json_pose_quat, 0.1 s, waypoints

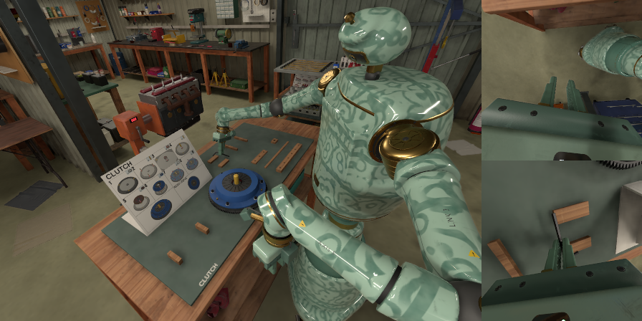R 555 -396 48, 17 26 -95, 53 79 31, 6. L 347 349 208, 0 0 -100, -79 -62 0, 21. Base. Camera 399 642 750, 4 -80 -59, -100 0 -7
{"right": {"position": [0.555, -0.396, 0.048], "rotation": [0.045, 0.289, 0.945, 0.149], "gripper": 0.006}, "left": {"position": [0.347, 0.349, 0.208], "rotation": [0.000, -0.899, 0.438, -0.002], "gripper": 0.021}, "base": [0.000, 0.000, 0.000]}

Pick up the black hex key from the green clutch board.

{"right": {"position": [0.546, -0.413, 0.050], "rotation": [0.023, 0.291, 0.953, 0.078]}, "base": [0.000, -0.001, 0.001]}
